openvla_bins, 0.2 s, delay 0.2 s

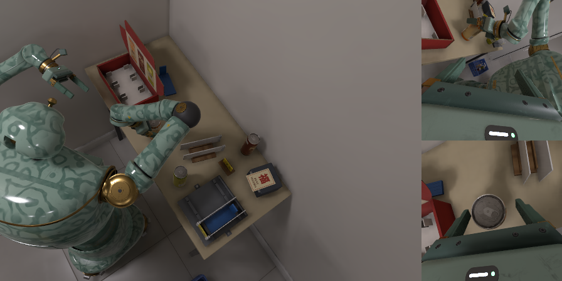R -247 -67 1256, 44 14 89, 39 86 -33, 100. L -529 -195 1131, 74 65 19, -8 37 -93, 110. Base. Camera 1250, 14 -41 -90

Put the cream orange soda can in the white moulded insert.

128 128 128 128 128 128 232 128 128 128 128 128 128 255 128 128 128
